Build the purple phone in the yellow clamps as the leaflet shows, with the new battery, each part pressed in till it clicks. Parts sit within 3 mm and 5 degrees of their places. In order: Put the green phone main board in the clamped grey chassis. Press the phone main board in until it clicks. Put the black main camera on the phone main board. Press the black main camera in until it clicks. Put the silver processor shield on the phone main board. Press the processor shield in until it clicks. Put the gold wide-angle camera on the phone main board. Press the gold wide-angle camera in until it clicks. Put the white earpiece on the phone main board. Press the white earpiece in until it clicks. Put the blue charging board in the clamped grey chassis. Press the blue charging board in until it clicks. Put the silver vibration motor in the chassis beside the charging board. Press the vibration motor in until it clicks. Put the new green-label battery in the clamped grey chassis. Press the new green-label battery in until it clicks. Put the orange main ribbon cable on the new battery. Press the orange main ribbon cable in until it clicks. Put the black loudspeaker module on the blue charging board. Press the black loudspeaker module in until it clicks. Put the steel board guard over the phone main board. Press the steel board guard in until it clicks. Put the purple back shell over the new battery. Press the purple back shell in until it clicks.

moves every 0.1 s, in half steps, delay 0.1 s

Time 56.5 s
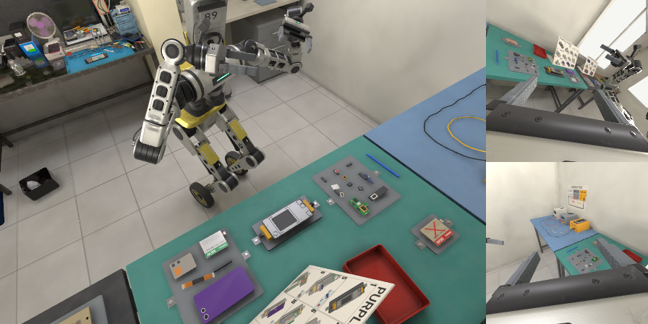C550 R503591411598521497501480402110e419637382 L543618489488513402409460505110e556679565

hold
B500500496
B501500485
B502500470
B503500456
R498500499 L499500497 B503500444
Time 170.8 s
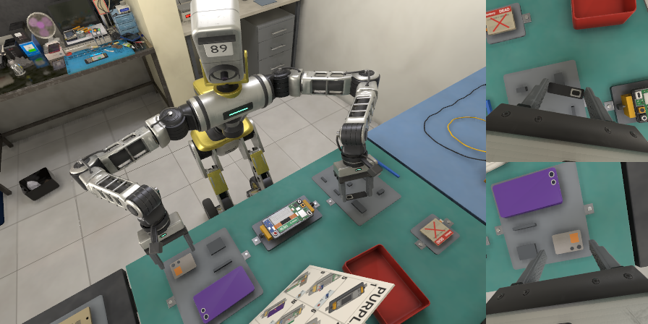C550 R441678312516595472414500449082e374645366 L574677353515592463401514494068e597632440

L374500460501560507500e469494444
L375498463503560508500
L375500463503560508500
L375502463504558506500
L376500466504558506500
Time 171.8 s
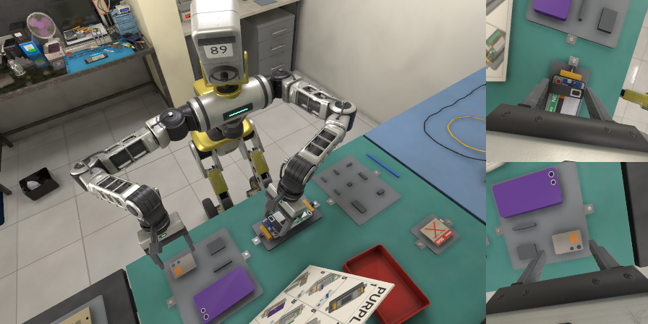C550 R441678312516595472414500449082e374645366 L510679335471594480445501583068e568636404

L493512497
hold
hold
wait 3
L502502501499500502500
L502504501498500504500
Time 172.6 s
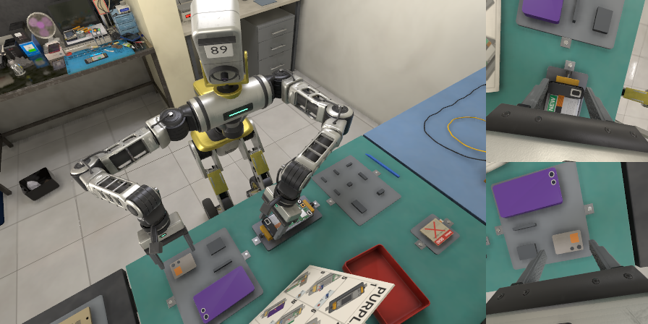C550 R441678312516595472414500449082e374645366 L507681334469593482450500586068e566638402

L502504501498500504500
L502506501
L500506500
L500504500
L500502500
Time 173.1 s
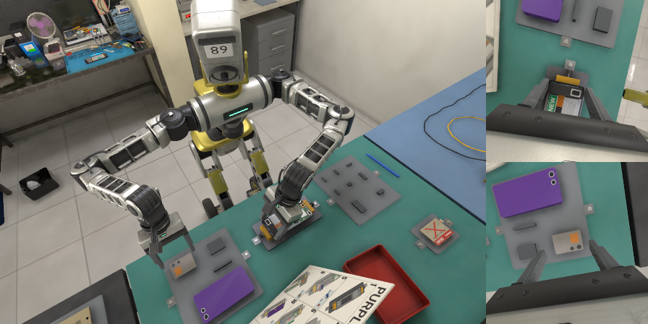C550 R441678312516595472414500449082e374645366 L507683334467592481450500586068e567640403

hold
hold
L500502500500502500510
L500502500500502500506
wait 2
L500496500
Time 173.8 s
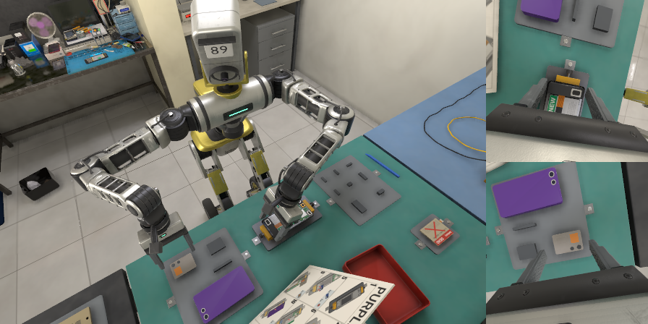C550 R441678312516595472414500449082e374645366 L508683334467592481451500587074e567640403

L500490500
L500488500
hold
hold
hold
L498500499501500498467
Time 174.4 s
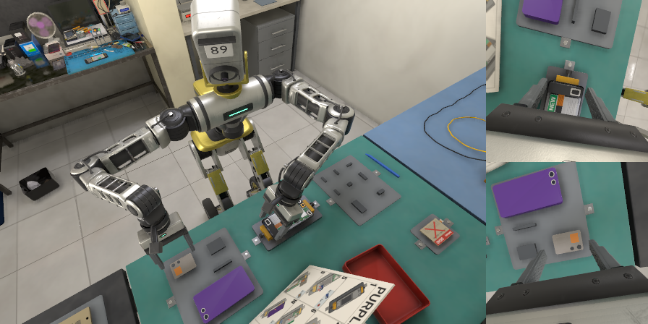C550 R441678312516595472414500449082e374645366 L507681334467592481451500587074e567639403

L498502499502500496500
L499504497502500496500
L501506498
L500512500
L499518502
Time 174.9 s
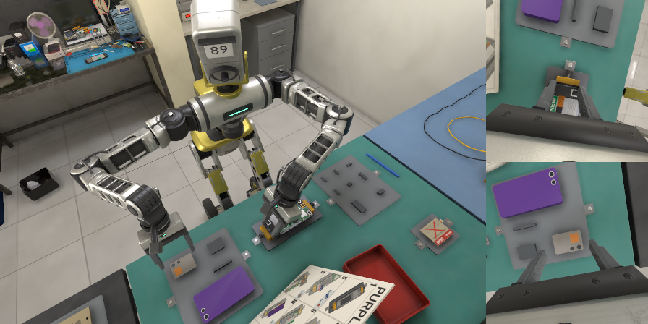C550 R441678312516595472414500449082e374645366 L507682334469593482451500587041e566639402

L499524502
L500528500
hold
L500524500
L500510500
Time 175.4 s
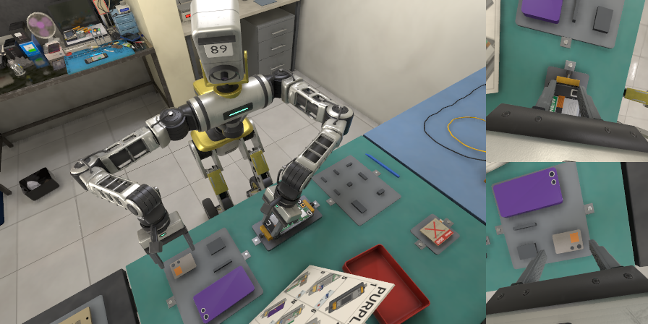C550 R441678312516595472414500449082e374645366 L507682334468593481450500587041e566639402

L500496500
L500494500
hold
hold
hold
R501510498 L499488502500500500509
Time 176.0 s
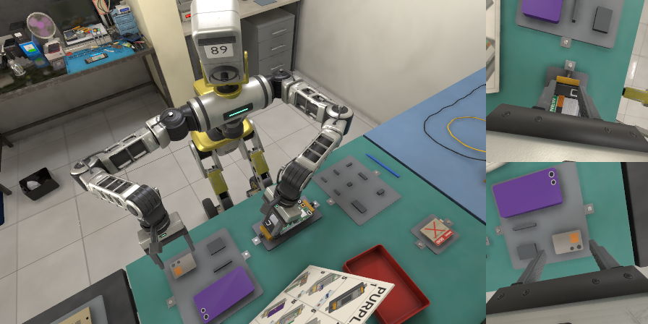C550 R441678312516595472414500449082e374645366 L507682334469593482451500587041e566638402

R504522495500502500500 L505472504
R506532492 L522452516500498500500
R506536490 L543434531501496498500
R506534492 L566426549501494498500
R506528492 L583432565501494498500
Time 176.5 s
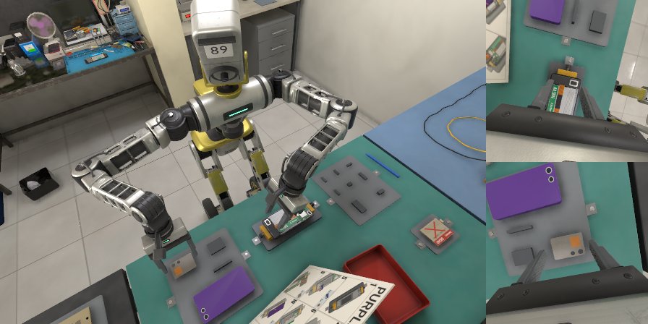C550 R442684310516595472414500450082e375647366 L512672337469593482449500586050e570633405

R503518493 L594454571503494499500
R502510496 L596476572503492499500
L596490572503492499500e565498583
L596498572503492497500
L596502572503492497500
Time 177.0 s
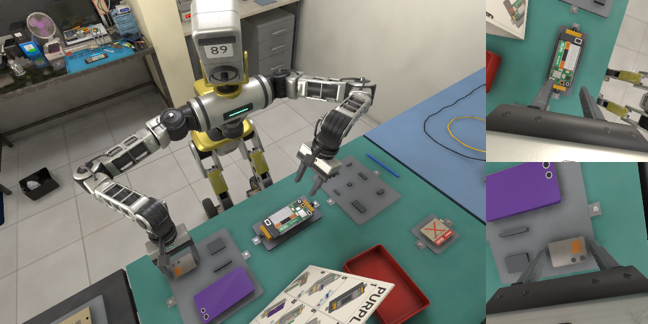C550 R443689309516595472414500449082e375648365 L537660356472594480443500582050e589630426

L596502572503494499500
L596502572503494499500
L594502571503494497500
L589502567503494497500
L579502561503494499500
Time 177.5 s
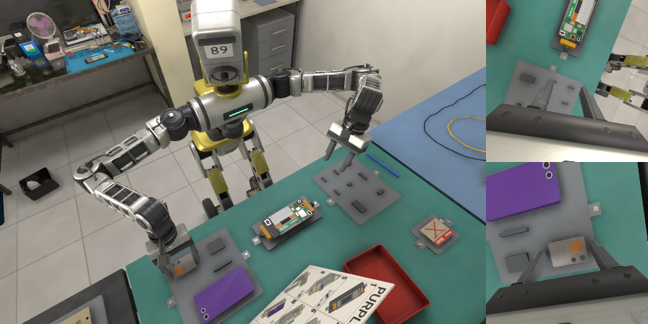C550 R443689309516595472414500449082e375648365 L564660376475595480438500578050e601634451

L552502541
L528500520501498498500
L512500507501498498500
hold
hold
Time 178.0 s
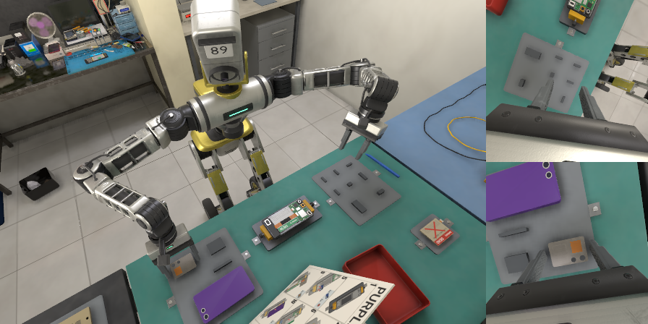C550 R443689309516595472414500450082e375648365 L576661386477595480435500576050e603636462

hold
R500500500500500500482
hold
hold
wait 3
R500490500
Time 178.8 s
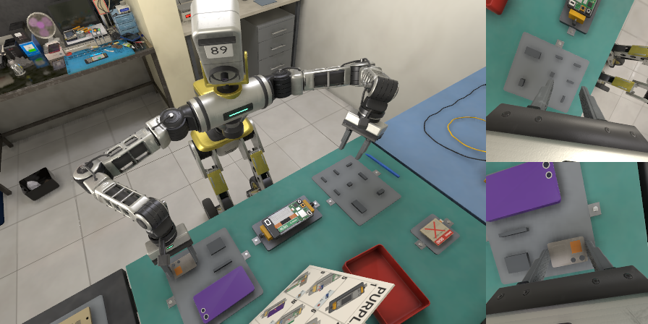C550 R443689309516595472414500450068e375648365 L576661386477595480435500576050e603636462

R504476502500502500500e502490496
R520458508500510500500
R541448517500520500500
R568460528500534500500
R592478538500546500500
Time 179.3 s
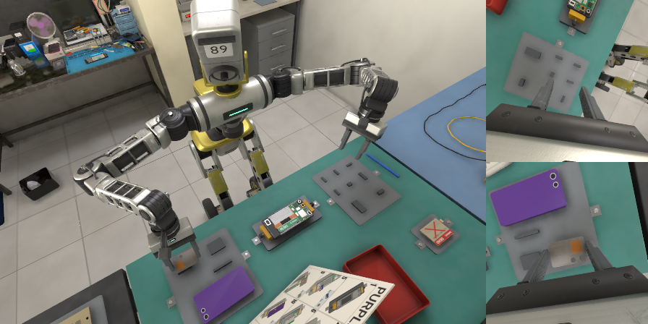C550 R447680311514595471410500457068e379646362 L576661386477595480435500576050e603636462

R603492543500552500500
R604498546500552500500e612494438
R604500546501552498500e615470448
R604500546501554498500e618446462 Le500500500
R604500547503554499500e620432476
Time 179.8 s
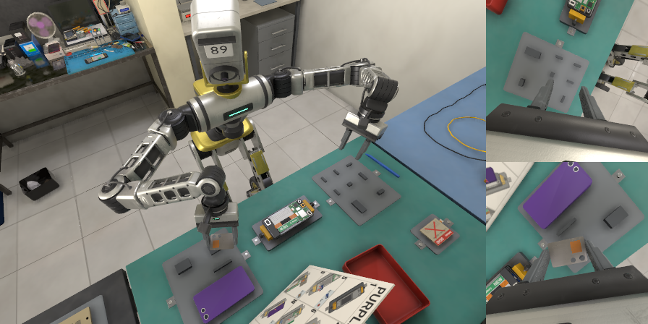C550 R472677321500594467400499497068e406644345 L576661386477595480435500576050e603636462

R606500548501552498500e627426492
R606500548500552500500e631424509
R604500547500554500500e633438523
R606500548501554498500e629460534
R605500550501552498500e627476544 Le498494504
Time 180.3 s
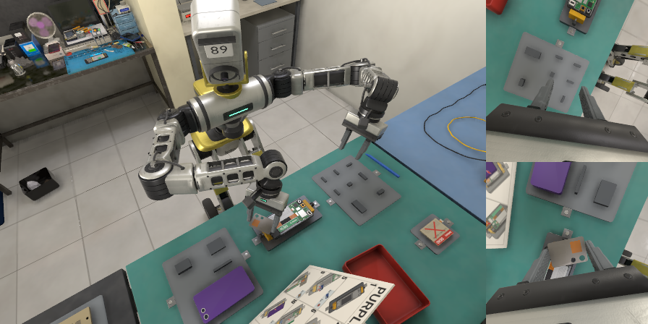C550 R504677336482594472414499552068e442625344 L576661386477595480435500576050e603636462

R603502549501550498500e621490553
R596506546499546497500e610496559
R570514534499534497500e581502549
R544518520501522498500e552514530
R518516508
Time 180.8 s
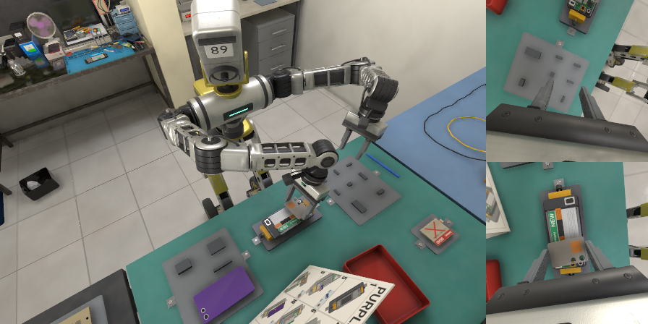C550 R530679348472594482445500584068e473622358 L576661386477595480435500576050e603635463

R506512502500502500500
hold
hold
hold
hold
hold
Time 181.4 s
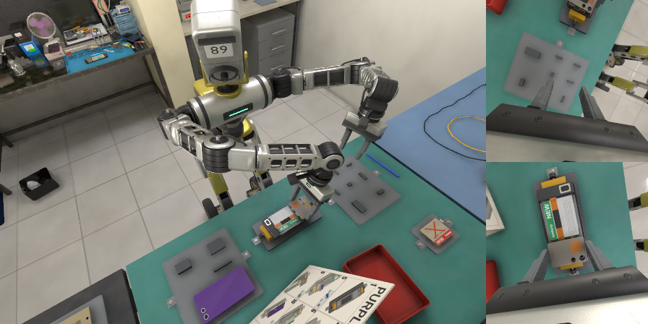C550 R533681349472595484449499586068e476624360 L576661386477595480435500576050e603635463

R498502499
R498504499
R498506499
R500506500
R501506498
R500504500
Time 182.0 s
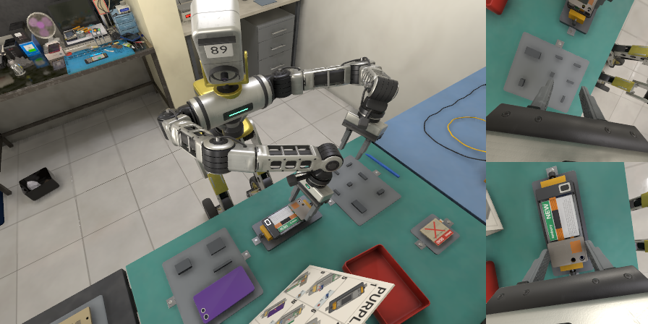C550 R532682349472595484449499586068e476625360 L576661386477595480435500576050e603635463

R500502500
hold
hold
R500500500500500500510
R500500500498500499507
hold
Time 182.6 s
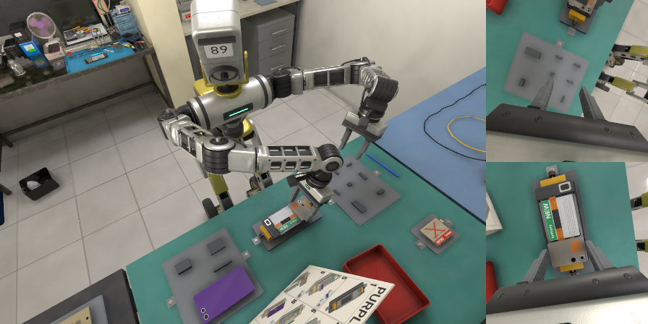C550 R532683349472595484449499586079e476625360 L576661386477595480435500576050e603635463

R500500500500500500500
R500500500
R500494500
R500488500
hold
hold
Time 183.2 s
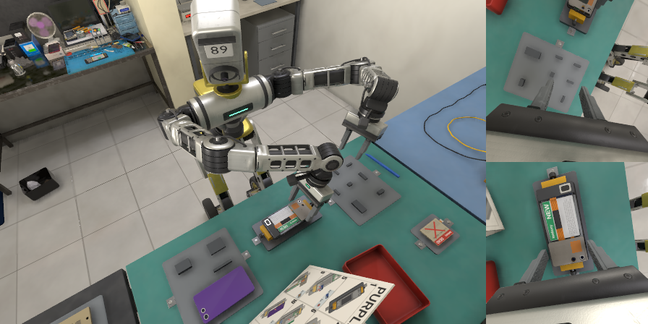C550 R532682349472595484449500586075e476624360 L576661386477595480435500576050e603635463

R500500500
hold
R500500500500500500460
R498500495500500500460
R498500490500500500460
R499500493500500500484
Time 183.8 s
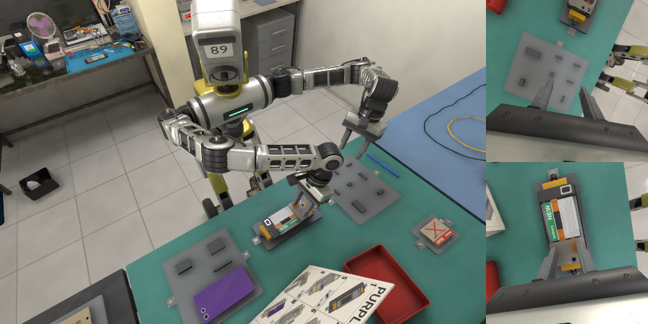C550 R532681348472595484449500586027e475624360 L576661386477595480435500576050e603635463

R501502498
R500504500
R500508500
R500512500
R500520500
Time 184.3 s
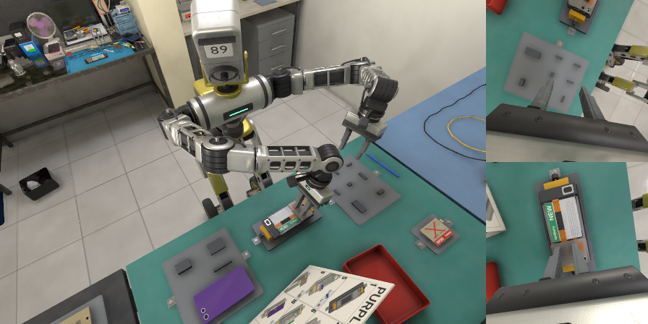C550 R532682347472595483449500586020e475625359 L576661386477595480435500576050e603635463

R500526500
R500528500
R500528500
R500526500
R500512500
R500498500
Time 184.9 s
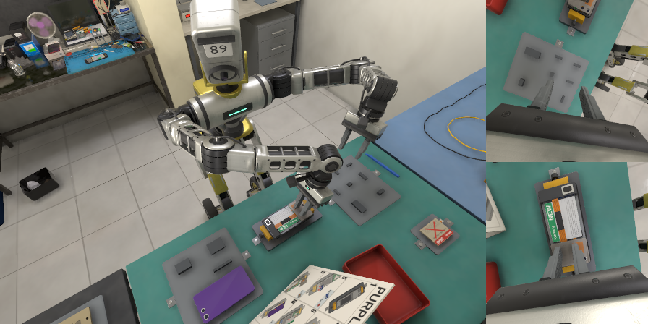C550 R532682347472595483449500586020e476625359 L576660386477595480435500576050e603635463

R500496500
hold
hold
R500498500
hold
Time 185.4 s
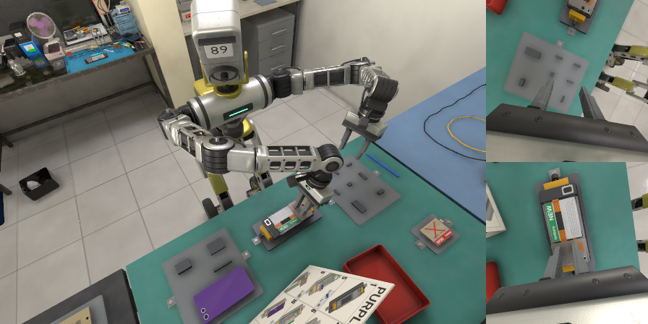C550 R532682347472595484449500586020e475625359 L576661386477595480435500576050e603635463

hold
R500490500500500500540
R495480496500500500540
R482472482500500500540
R463470463499500502532
